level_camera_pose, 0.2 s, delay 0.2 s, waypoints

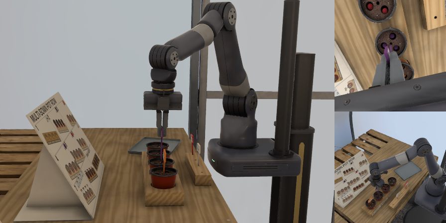R -11 277 1188, -1 100 5, 100 1 8, 4. Base. Camera 447, 0 18 98, 100 -2 0
R497569547499600505600501508004 B500500500

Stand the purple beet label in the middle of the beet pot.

R497569547499600505600501508000
